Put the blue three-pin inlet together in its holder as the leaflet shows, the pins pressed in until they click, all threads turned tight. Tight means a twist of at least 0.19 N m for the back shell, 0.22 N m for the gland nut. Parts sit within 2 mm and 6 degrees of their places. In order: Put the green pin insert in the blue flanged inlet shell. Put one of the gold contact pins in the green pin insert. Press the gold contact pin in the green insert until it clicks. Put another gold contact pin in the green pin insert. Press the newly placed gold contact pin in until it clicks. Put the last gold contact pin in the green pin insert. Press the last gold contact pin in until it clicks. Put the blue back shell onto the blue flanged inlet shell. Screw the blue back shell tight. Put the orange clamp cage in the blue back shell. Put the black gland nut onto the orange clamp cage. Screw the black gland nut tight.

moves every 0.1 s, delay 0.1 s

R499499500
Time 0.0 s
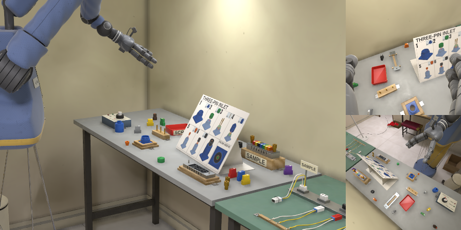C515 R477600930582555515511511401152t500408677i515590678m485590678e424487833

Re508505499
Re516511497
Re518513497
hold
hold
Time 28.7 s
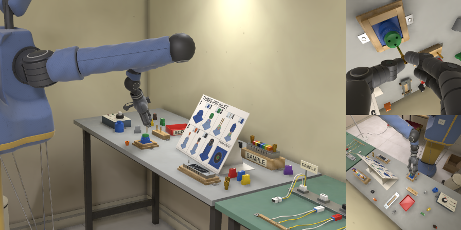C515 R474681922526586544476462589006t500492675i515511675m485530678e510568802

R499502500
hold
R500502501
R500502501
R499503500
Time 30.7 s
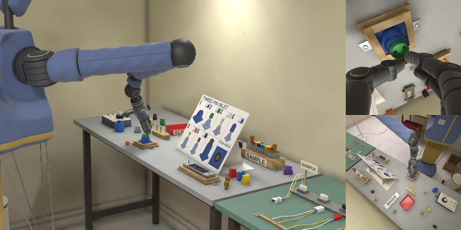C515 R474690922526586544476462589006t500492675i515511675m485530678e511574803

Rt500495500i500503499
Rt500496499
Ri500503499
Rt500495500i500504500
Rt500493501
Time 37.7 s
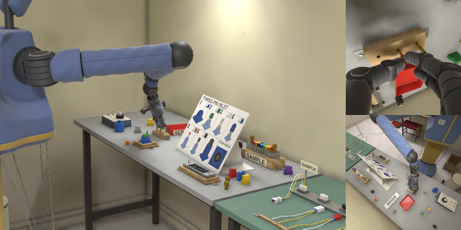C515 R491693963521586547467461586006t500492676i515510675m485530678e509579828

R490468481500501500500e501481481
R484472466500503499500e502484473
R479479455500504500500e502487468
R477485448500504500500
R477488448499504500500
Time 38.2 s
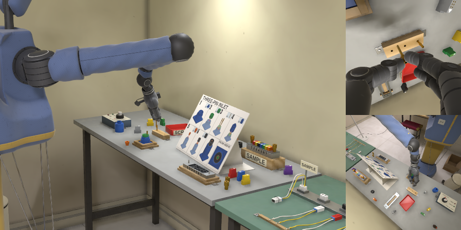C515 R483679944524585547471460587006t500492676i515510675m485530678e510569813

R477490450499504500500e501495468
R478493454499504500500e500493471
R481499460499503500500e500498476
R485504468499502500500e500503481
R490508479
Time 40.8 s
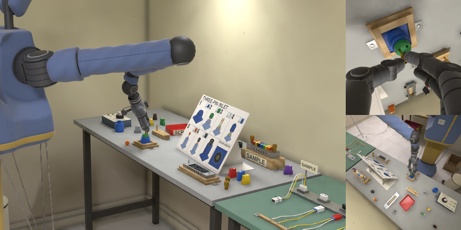C515 R472686919527587542477464590006t500492676i515510675m485530678e511572803

R499504500
R499505500
R499504500e501504496
Re500500497
hold
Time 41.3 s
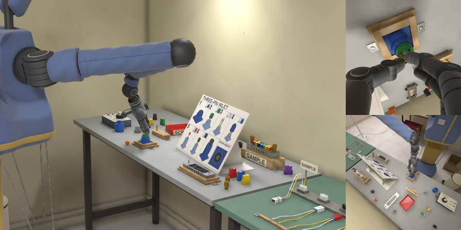C515 R473689919527587542476464590006t500492676i515510675m485530678e511573804

hold
hold
hold
Rt500496500i500503500
Rt500496499
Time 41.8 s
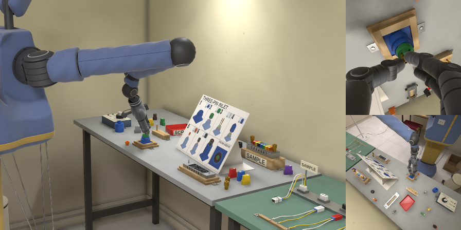C515 R473689919527587542476464590006t500492676i515511675m485530678e511572804

Ri500503500
Rt500496499i500503499
Rt500496501i500504501
Rt500496502i500503502
Rt500497502i500500501
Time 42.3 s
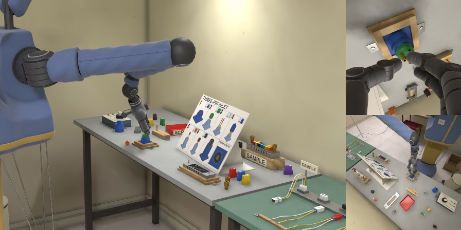C515 R473689919527587542476464590015t500485675i515516675m485530678e511572804

Ri500499501
Rt500499500i500499501
hold
Ri500501501
hold
R499497500
R499490499500499500500
R500484498500498500500
R503486496501494500500
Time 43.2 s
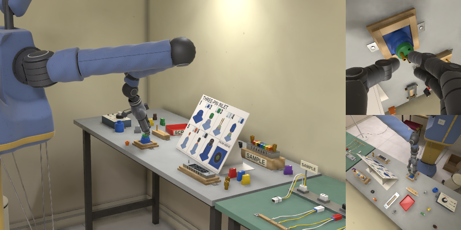C515 R473687919527587542476464590018t500482676i515516678m485530678e510571801

R506494494501491501500
R507501492501490502500
R506505494501491502500
R503507497
R500509500501498500500
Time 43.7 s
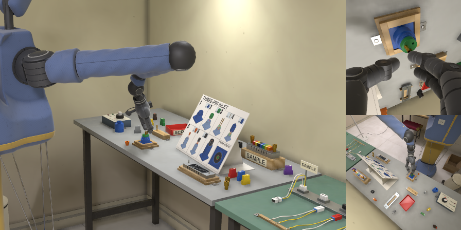C515 R476686916519586547464462585018t500482676i515517678m485530678e510576786

R499511501i500499501
R499513501i500499502
Ri500497503
R499512500i500494503
Ri500491502
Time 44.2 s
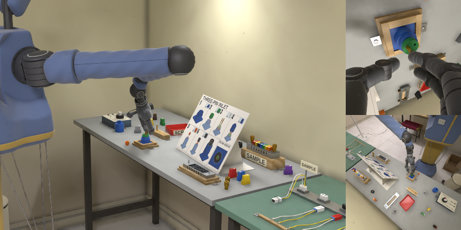C515 R476687916518585549464459584019t500482676i515517677m485530678e510578783

Ri500490502
R500511500t500498500i500502501m500495500
R500502499m500488500e500493508
R500492503497501498500t500498500i500504500e500486513
R501485521498503498500
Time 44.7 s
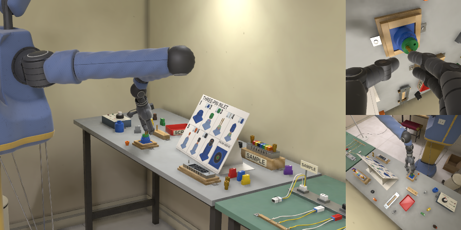C515 R476687916517586548464460584017t500481676i515518678m485523678e510576784

R502484539498505499500i500501500
R504492552498507500500
R506498556498508500500e499492566
R506502557499509500500e496494566
R506502556500509500500
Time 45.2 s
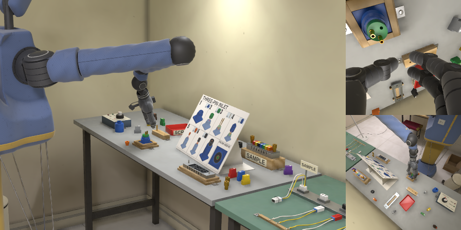C515 R479683938522587544473463589016t500480676i515519678m485518678e510570815

R506503553500508500500
R505502550500508500500
R504502542500507499500e490503546
R503503534500505499500e491503536
R502504523500503499500e494506524
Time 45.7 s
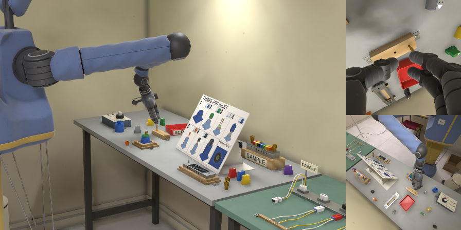C515 R483685964527588539485464592016t500480676i515519678m485518678e505571841

R501505514500502500500e497506513
R500502506e499505506
R499500502
hold
hold
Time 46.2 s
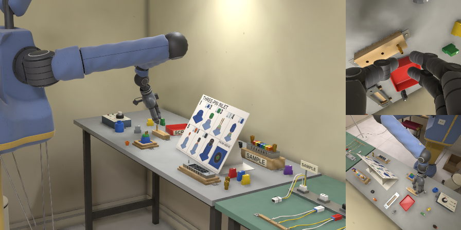C515 R483687969528588538488464592016t500480676i515519678m485518678e504572845

R501505503
R503512505501500499500
R503516505
R502514503
R500511502
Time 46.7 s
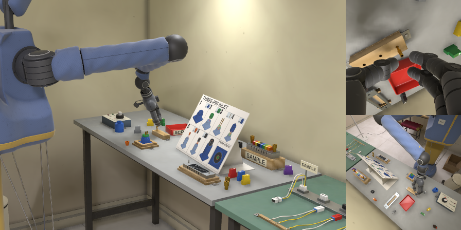C515 R485692971528588539487463592016t500480676i515519678m485518678e504576846

R499508501
R499504500
R499501500
hold
hold
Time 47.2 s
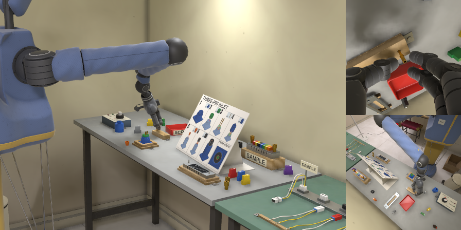C515 R485696971528588539487463592016t500480676i515519678m485518678e504578847

Rt500506499i500492497m500503499
hold
Rt500506499i500492497m500503499
Rt500506499i500494498m500505500
Rt500506499i500494498m500505500
Rt500506499i500494498m500506501
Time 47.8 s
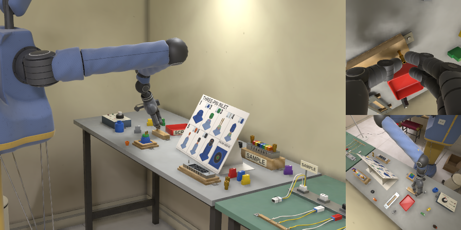C515 R485696971528588539487463592006t500488675i515510675m485523677e504578847

Rt500506499i500494498m500506501
Rt500506499i500493497
Rt500507499m500503500
Rt500507498
Rt500508496
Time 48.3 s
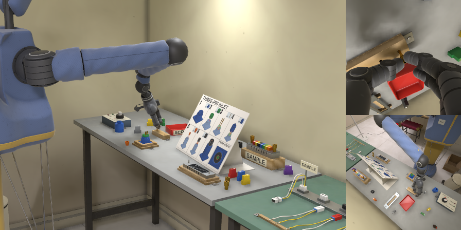C515 R485696971528588539487463592006t500491677i515510675m485530678e504578847

hold
R499497500e500498499
R499487500e499491500
R498476499
R495468493497495498500
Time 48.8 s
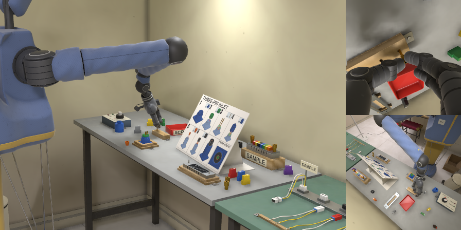C515 R485693971528587539487463592006t500492676i515510675m485530678e504574846

R493468486494487494500
R493476483488475488500e496471497
R492487483482465484500e492470507
R493493485479459482500e490472512
R493495485478457482500e489474513
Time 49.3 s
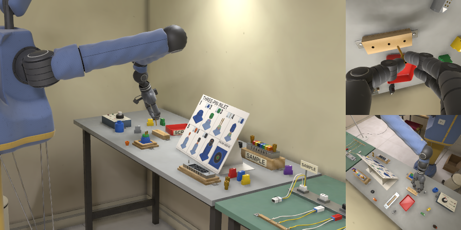C515 R482682964530589534446486583006t500492676i515510675m485530678e501560847

R493496485478457484500e488474513
R493495486478457485500e488476513
R493495486478457486500e487477514
R493495485478457486500e486477514
R493496485477457487500e486478515
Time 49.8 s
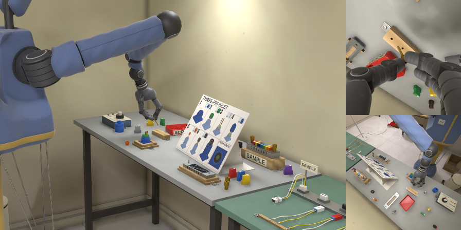C515 R480680956532592524406529518006t500492676i515510675m485530678e494546853

R493495486476456489500e486479514
R493495486476456490500e485480514
R493496486476456491500e484481515
R493496486476456492500e484481514
R493495486476456493500e484481514
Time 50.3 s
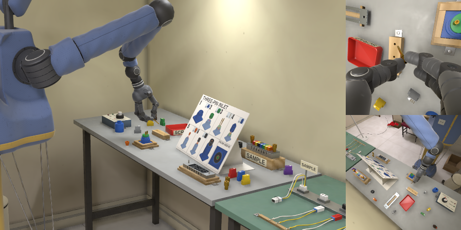C515 R477679948536593512433535435006t500492676i515510675m485530678e486534860

R493496485476456494500e484483513
R493495486476456495500e483483514
R493496486475456496500e482484515
R493495486475456497500e481484515
R493496486474456498500
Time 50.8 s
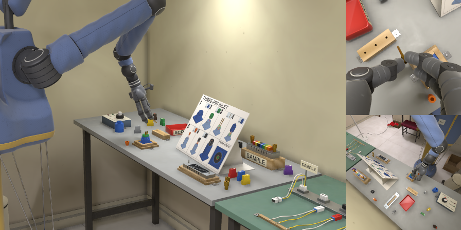C515 R474677940539592502505500400006t500492676i515510675m485530678e477524867

R493495486474457499500
R493496485474457500500
R493496485474457501500e480487514
R493496485473457502500e479486515
R493495486473457503500e483491514
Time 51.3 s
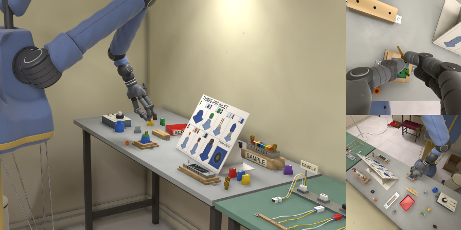C515 R471676932541591491572462442006t500492676i515510675m485530678e466516874

R493497486474459504500e505510504
R494499486475462505500e517522499
R495505486478468505500e511519504
R495508488482474504500
R493510491489483503500
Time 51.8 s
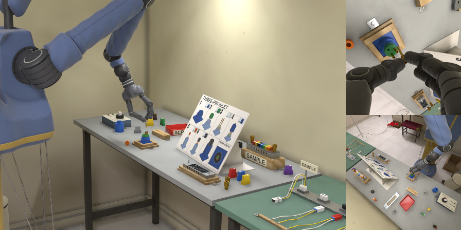C515 R469676924543588482590460517006t500492676i515510675m485530678e467521877

R495510494495492501500
R497507496
R499503498499500500500
R499499500
hold
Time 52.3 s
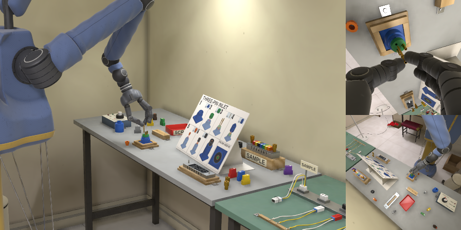C515 R468680922544588480588463531006t500492676i515510675m485530678e467523879

hold
hold
R498500500
R498502501500500501500
R498504501499500502500
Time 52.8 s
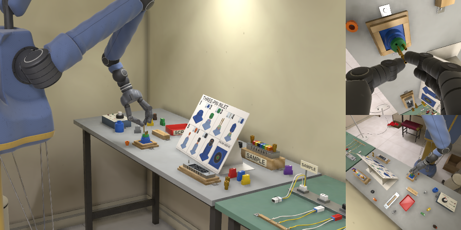C515 R468681922543588480588464531006t500492676i515510675m485530678e468523879

R499503500
R500502499
R500501499
R500502499
R499502499
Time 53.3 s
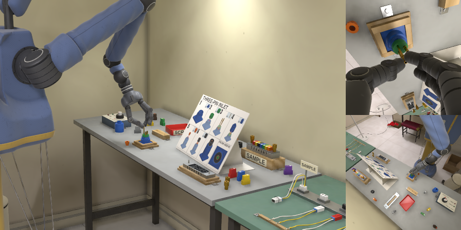C515 R468682922542588479588465531006t500492676i515510675m485530678e469525879

R499503500
R498504500
R498504500
R498504500
R499504501
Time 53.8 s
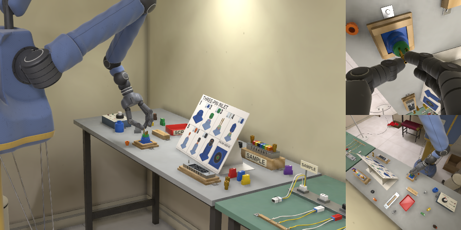C515 R468685922542588479588465531006t500492676i515510675m485530678e469527880

hold
R499500500
hold
hold
Rt500496499i500503499
hold
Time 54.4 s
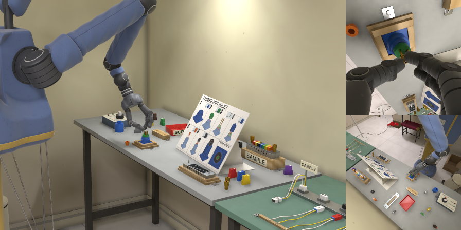C515 R468686922542588479588465531007t500491675i515511675m485530678e469528881

Rt500496499i500503499
Rt500495500i500504500
Rt500496501i500504501
Rt500497502i500501502
Rt500498501i500498501
Rt500498501i500498501
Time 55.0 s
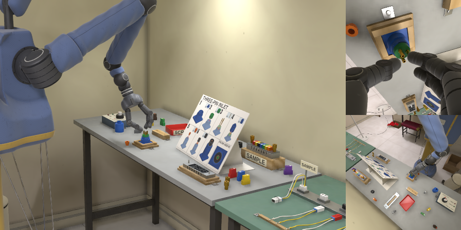C515 R468686922542588479588465531017t500484676i515516675m485530678e469527881

Ri500500501
hold
Ri500501501
Ri500501501
R498498500i500501502
R496496497500495499500i500501501
R494494493500491498500
R492496490500488497500
